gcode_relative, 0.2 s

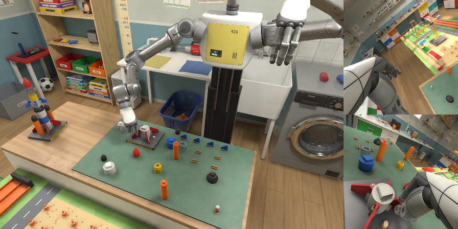R 602 -333 64, -3 11 -99, 76 65 5, 0, tips 17 42 134, 18 57 135, 7 49 67, -11 46 60. L 632 237 595, 0 0 -100, -100 0 0, 104, tips 9 10 133, 25 -112 135, 6 -113 135, -11 -113 131. Base. Camera 1328 197 830, -74 -32 -59, -39 92 -1

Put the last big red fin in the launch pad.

T1 G91 G1 X0.3 Y0.2 Z-0.4 A-0.1 B-0.4 C0.0 S0.0
